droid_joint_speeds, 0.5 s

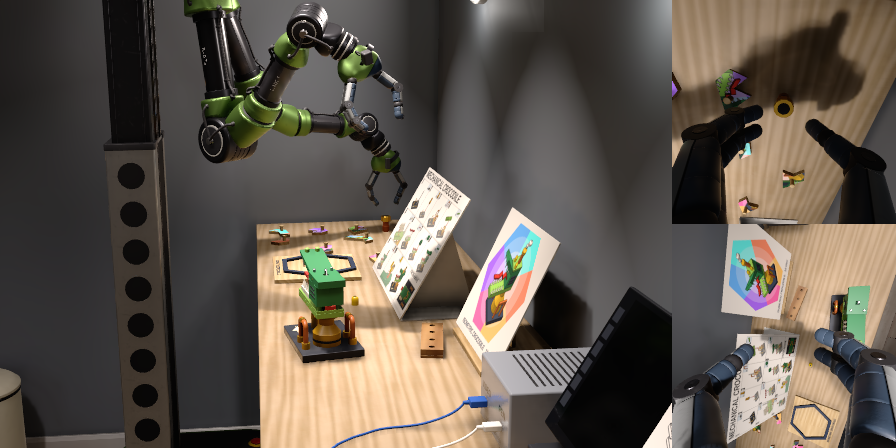R joints 46 2 140 37 -92 133, 423 -464 445, 33 -24 -91, -93 -26 -27, 65, tips 0 -42 145, 12 41 147, -12 41 146. L joints 25 13 69 21 -47 147, 568 412 98, 0 0 -100, 100 2 0, 46, tips 0 32 145, 12 -31 147, -12 -31 147. Torso joints 818. Base. Camera 163 -2255 650, 9 97 -23, 100 -10 -1

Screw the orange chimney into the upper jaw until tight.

[0.00, 0.00, 0.00, 0.00, 0.00, 0.00, 0.48, 0.000, 0.000, 0.000, 0.000, 0.000, 0.000, 0.000, 0.000, 0.000, 0.01, 0.05, -0.22, 0.11, 0.12, -0.17, 0.63, 0.000, 0.000, 0.000, 0.000, 0.000, 0.000, 0.000, 0.000, 0.000, 0.000, 0.000, 0.000, 0.000]
